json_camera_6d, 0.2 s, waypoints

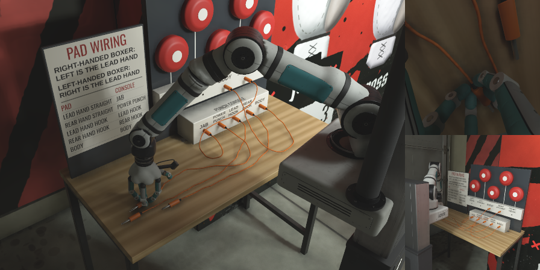R -190 210 1332, -4 84 53, -61 41 -68, 90, tips 0 -119 127, 13 -4 148, 15 19 148, -12 12 147, -10 -4 146. Base. Camera 942, 1 -83 -56
{"arm": {"position": [-0.190, 0.210, 1.332], "rotation": [0.792, 0.351, -0.500, -0.610, 0.405, -0.681], "gripper": 0.090, "thumb": [0.000, -0.119, 0.127], "index": [0.013, -0.004, 0.148], "middle": [0.015, 0.019, 0.148], "ring": [-0.012, 0.012, 0.147], "little": [-0.010, -0.004, 0.146]}, "base": [0.000, 0.000, 0.000]}

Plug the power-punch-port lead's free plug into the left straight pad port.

{"arm": {"position": [-0.189, 0.195, 1.322], "rotation": [0.792, 0.350, -0.501, -0.610, 0.405, -0.681], "gripper": 0.075, "thumb": [0.000, -0.119, 0.127], "index": [0.010, -0.004, 0.146], "middle": [0.004, 0.019, 0.145], "ring": [-0.007, 0.010, 0.144], "little": [-0.012, -0.003, 0.146]}, "base": [0.000, 0.000, 0.000]}
